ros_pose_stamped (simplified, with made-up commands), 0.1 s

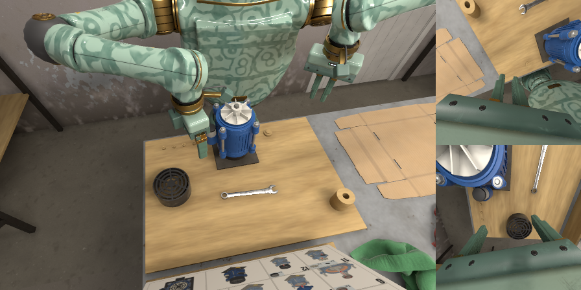R 434 -157 1010, -1 0 -100, 92 38 -1, 94. L 356 175 1063, 0 -1 -100, -53 -85 0, 16. Base. Camera 800 -112 1483, -59 2 -81, 7 100 -2
right_pose: {position: {x: 0.4338, y: -0.1575, z: 1.0101}, orientation: {x: -0.556, y: -0.831, z: 0.002, w: 0.002}}
right_gripper: {position: 0.0942}
left_pose: {position: {x: 0.3559, y: 0.1751, z: 1.0633}, orientation: {x: 0.962, y: -0.274, z: 0.002, w: 0.002}}
left_gripper: {position: 0.0160}
base: {forward: 0.0000, left: 0.0000, turn_left: 0.000}

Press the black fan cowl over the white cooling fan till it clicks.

right_pose: {position: {x: 0.4583, y: -0.1937, z: 0.9706}, orientation: {x: -0.556, y: -0.831, z: -0.001, w: -0.001}}
right_gripper: {position: 0.1042}
left_pose: {position: {x: 0.3559, y: 0.1751, z: 1.0632}, orientation: {x: 0.962, y: -0.273, z: 0.002, w: 0.002}}
base: {forward: -0.0001, left: 0.0000, turn_left: 0.000}
